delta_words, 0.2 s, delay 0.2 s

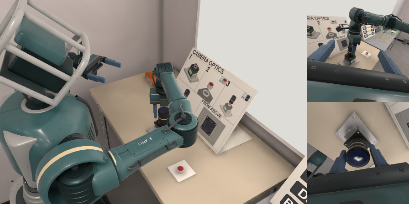R 31 733 878, 0 100 0, 100 0 -2, 57. L -183 574 960, 90 7 -42, -43 4 -90, 110. Base. Camera 854, -1 60 80, 100 2 0

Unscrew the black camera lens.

R up 1 cw 54 B500500500
